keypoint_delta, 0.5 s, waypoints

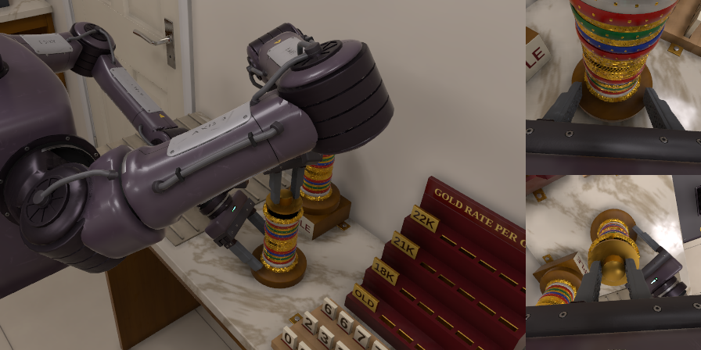R 68 599 730, 0 100 0, -92 1 -40, 29. L 36 760 742, 72 64 -28, -37 1 -93, 77. Base. Camera 797, 3 61 79, 100 -5 0

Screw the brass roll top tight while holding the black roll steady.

R502502500486500456511499546 L501504501499502505495503497 B500500500
